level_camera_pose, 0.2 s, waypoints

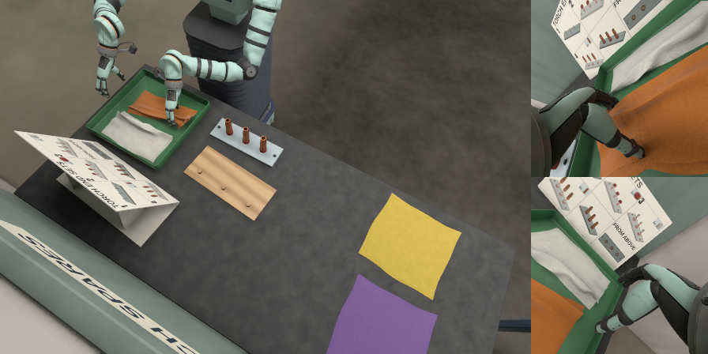R -532 886 775, 0 100 0, -51 0 -86, 75, tips 13 -4 104, 18 83 105, 3 83 105. L -340 1009 738, -1 100 -6, 7 6 100, 71, tips 12 6 104, 18 -81 106, 4 -75 105. Base. Camera 1028, 2 91 42, 100 -2 0
R367722444500600500449500414075t500500500i500500500m500500500 L415752435499600494507506600071t500500500i500500500m500500500 B500500500

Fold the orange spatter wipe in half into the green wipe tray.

R367722444501600501449501414074t500501500 L415748433499600494507506600071t500499500i500498500m500494500 B500499500
